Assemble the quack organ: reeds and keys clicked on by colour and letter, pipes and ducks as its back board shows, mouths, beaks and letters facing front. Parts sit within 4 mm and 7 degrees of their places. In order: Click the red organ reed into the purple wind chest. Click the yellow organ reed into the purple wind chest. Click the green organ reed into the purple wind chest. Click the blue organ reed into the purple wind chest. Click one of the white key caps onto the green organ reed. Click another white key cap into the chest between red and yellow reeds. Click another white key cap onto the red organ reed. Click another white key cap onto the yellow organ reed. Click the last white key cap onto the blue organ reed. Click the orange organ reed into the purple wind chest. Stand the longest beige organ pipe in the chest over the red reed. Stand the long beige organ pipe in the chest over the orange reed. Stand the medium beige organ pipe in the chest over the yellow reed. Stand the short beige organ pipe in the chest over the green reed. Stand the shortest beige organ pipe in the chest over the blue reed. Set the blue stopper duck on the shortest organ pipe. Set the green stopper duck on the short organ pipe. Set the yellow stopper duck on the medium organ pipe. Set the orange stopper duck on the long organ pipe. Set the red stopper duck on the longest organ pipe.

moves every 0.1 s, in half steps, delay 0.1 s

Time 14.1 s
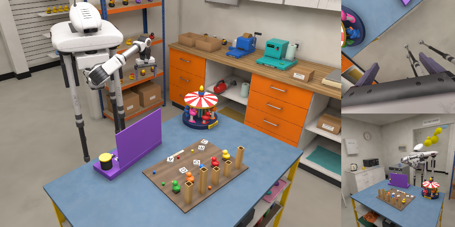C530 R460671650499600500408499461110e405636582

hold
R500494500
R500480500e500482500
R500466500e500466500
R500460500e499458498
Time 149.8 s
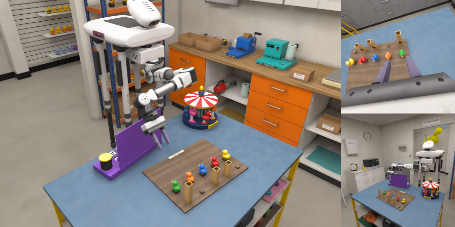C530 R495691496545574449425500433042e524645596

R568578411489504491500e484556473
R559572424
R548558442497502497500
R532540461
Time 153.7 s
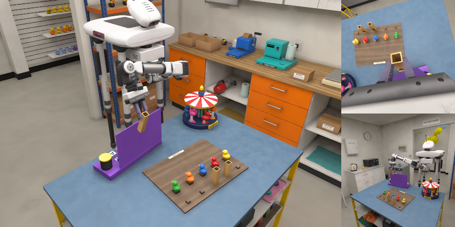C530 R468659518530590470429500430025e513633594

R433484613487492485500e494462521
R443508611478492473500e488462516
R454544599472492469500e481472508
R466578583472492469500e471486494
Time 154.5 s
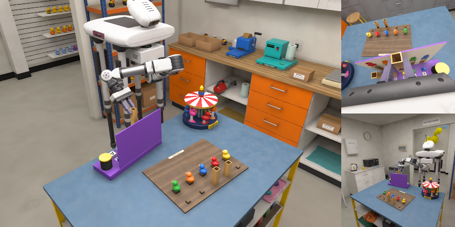C530 R451679552558567453437500423025e506625595

R499612504e488552468
R499584502e491542476
R499550502
R500524500500500500500
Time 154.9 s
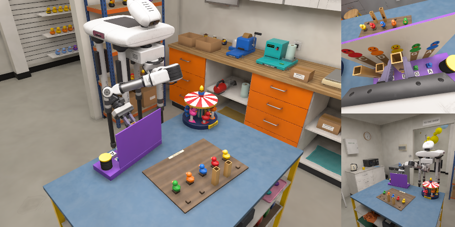C530 R451701553558567453437501423025e503635588

R500506500
hold
hold
hold
R500512500
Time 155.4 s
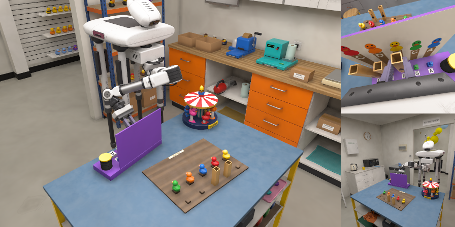C530 R451702553558567453437501423025e502637587

R502524499
R502536499
R500540500
R498538501e491516492
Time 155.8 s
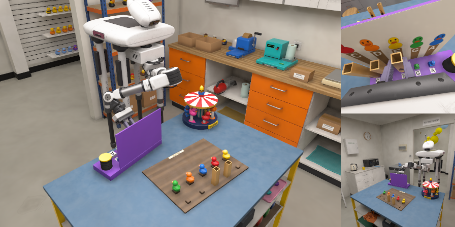C530 R451708553558566453437501423025e502640586

R500530500
R500520500
R500512500
hold
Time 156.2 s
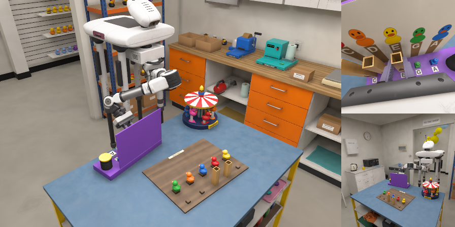C530 R451713553558567453437501423025e501643585

hold
R500500500500500500512
hold
hold
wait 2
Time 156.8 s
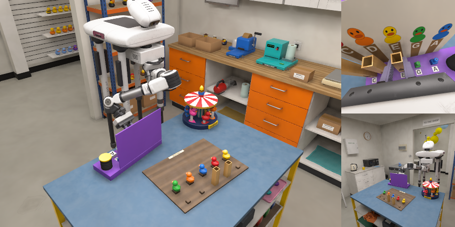C530 R451714553558566453437501423029e501643584

hold
hold
R500490500
R500476500
R500452500501500502500
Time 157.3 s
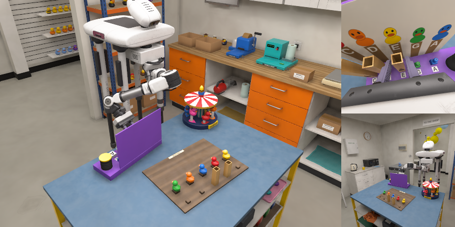C530 R451712553558566453437501423037e501643585

R500428500503500503500e514460521
R501402498509504510500e533450534
R507388494516506518500e553452547
R526390482525510528500e579472556
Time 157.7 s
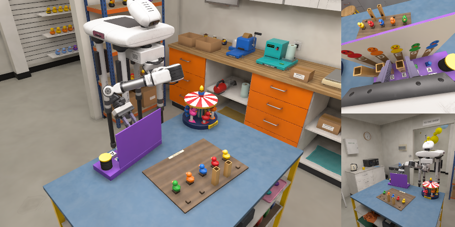C530 R451696552554571455435501424037e505636589

R549400467529512533500
R577424450525512528500
R597452440521512521505
R610478434514512513500e564526541
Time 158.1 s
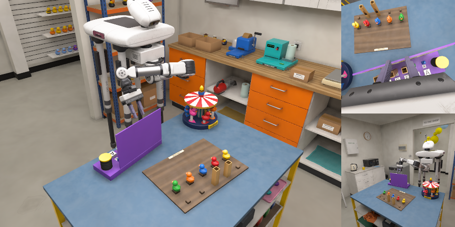C530 R462677545534587466429500429037e522633600

R614496433509512508500e555526538
R616512434508510506500e547530532
R616522434508510506500e540538524
R617532436506506505500e532538518
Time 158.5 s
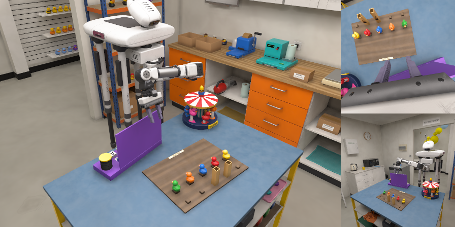C530 R486677531525592471424500435042e534640608

R615540439e528536517
R614546441500500500500e522536512
R614548441e516536506
R613556444e510536499
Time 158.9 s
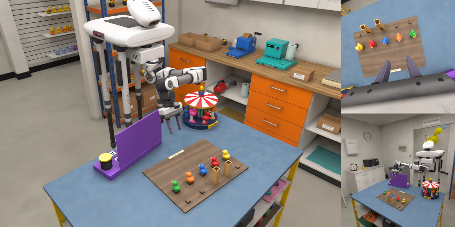C530 R509685518523593472422500437042e540647611

R611560444e508540498
R607566445e501540489
R603570447e495542485
R599578448e489544478
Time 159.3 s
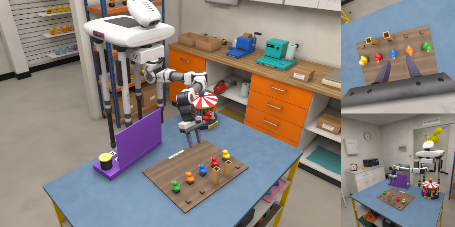C530 R532697507523593472422500437042e541655610

R592580450e483544472
R569574459
R545560470
R523538481
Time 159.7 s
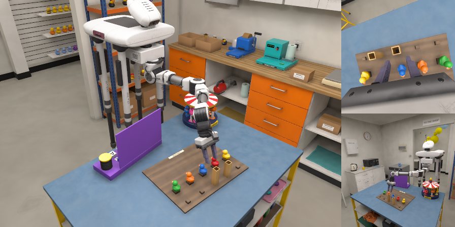C530 R549713498522593472423500437042e538664604

R509520489
hold
hold
hold
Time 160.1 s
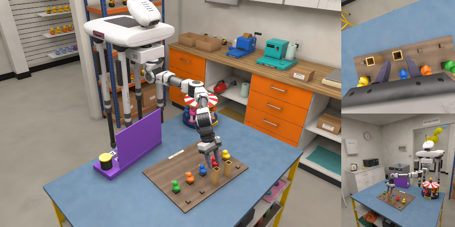C530 R552717496523593472423500437042e536667602

R504522493
R511542486
R510548485
R507534489498500501477
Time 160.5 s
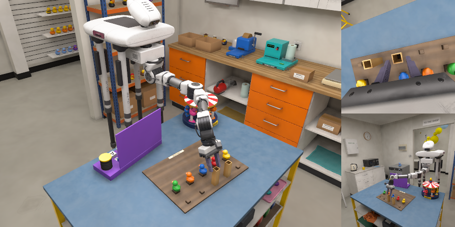C530 R553722494523593472423500437042e535669601

R505520494
R503508497
hold
hold
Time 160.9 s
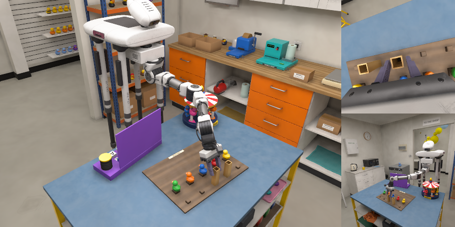C530 R554726493523593471423499437039e534672600

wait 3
R500500500500500500493
hold
hold
R500490500
R498472501
R494438500
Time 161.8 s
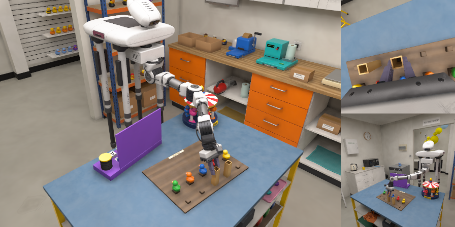C530 R554726493523593471423499437026e534672600

R485406500e495446497
R468384497e488432493
R449378498502498499500e478432490
R431380500e474436489
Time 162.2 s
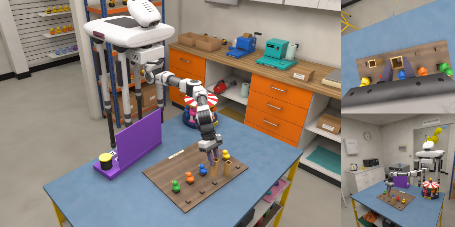C530 R551709493523593471423499437026e533663599

R420390503500496500500
R406398505501496502500
R398408509501496502500
R389418514500494500500
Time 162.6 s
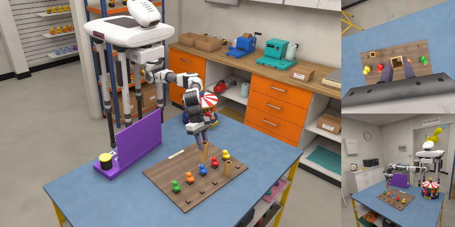C530 R535685493523593472424499435026e527651597

R387426519500494500500e469452494
R382434524500494500500e467454493
R380440531e469460493
R375450537501496502500e469468493
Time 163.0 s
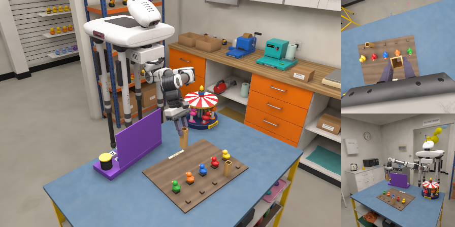C530 R512669497525593473427499432026e521641596

R376456541501494502500e464466490
R376466547502494499500
R375472551500494500500
R375480558500494500500e464480490
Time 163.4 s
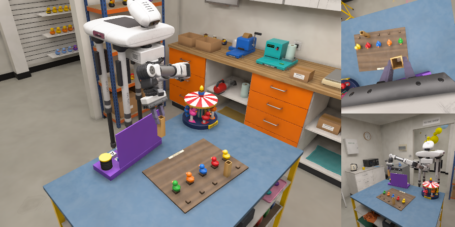C530 R486660506526593474429500429026e514635594

R379488563501494502500e464480492
R381500571e468486491
R387512575502494501500e469494488
R392526580502494499500e471500488
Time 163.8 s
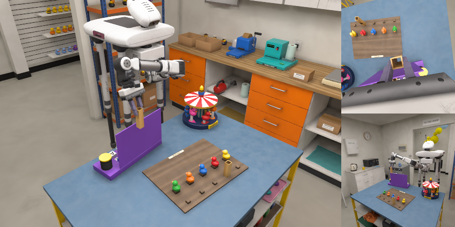C530 R461657519527593475432499427026e507631592

R399542582500494500500e473506485
R414564582500496500500e483518484
R431584577502496501500e491530482
R461608557502496501500e505544482
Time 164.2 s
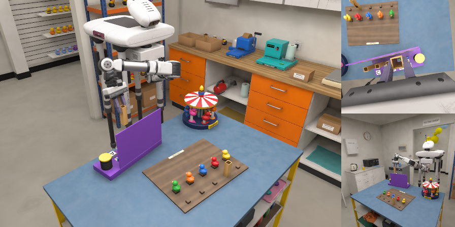C530 R440665536528593475435500424026e501632589

R485626536e516554483
R512634507e528560488
R527630486e531562491
R531608478e528552496
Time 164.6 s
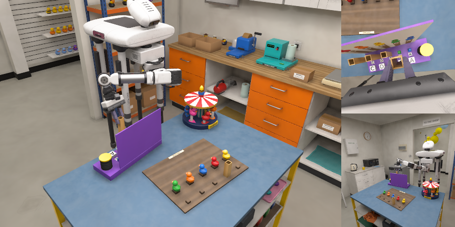C530 R436689544528593477436500423026e504642586

R526580482500500500500
R516546489
R508520493
R501506498
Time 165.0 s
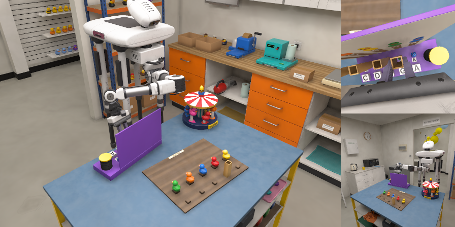C530 R441707541528593477437500423026e508651585

hold
R500500500
hold
R500502500
R500512500
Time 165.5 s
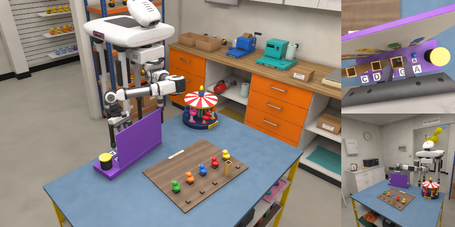C530 R441708540528593477437500423026e509651585

R499524498
R501534498
R499538498
R500536500
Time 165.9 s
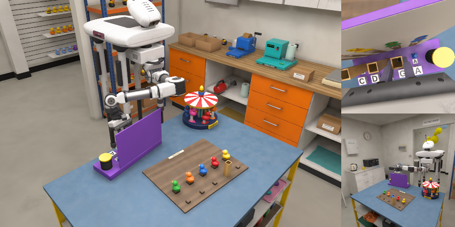C530 R441713540528593477437500423026e509654585

R500530500
R500522500
R500514500e500500500
hold
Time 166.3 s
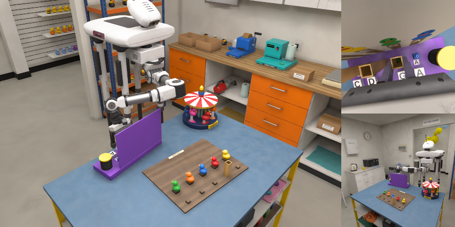C530 R441719540528593477437500423026e509658584

hold
R500500500500500500511
hold
hold
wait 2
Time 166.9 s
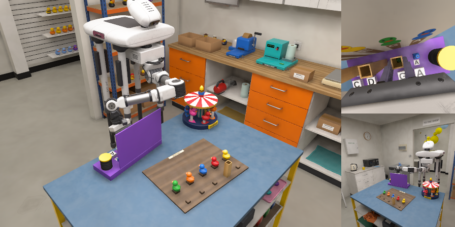C530 R441719540528593477437500423028e508657584

hold
hold
R498492501
R497478503
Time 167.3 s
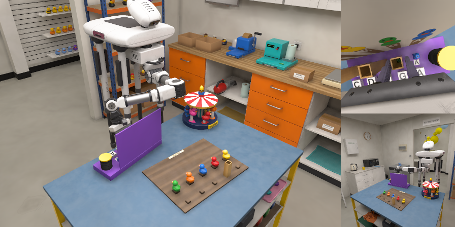C530 R441719540528593477437500423037e508657584

R492454507
R488432510
R487406512e492452507
R493388512501500502500e495444512
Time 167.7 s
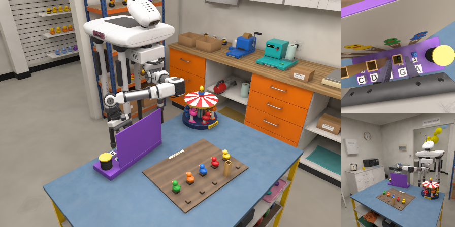C530 R440711541528593477436500423037e508653584

R514380506501502502500e511442522
R541384498e528448531
R576404488502504501500e550460542
R600426479502506501505e564476548
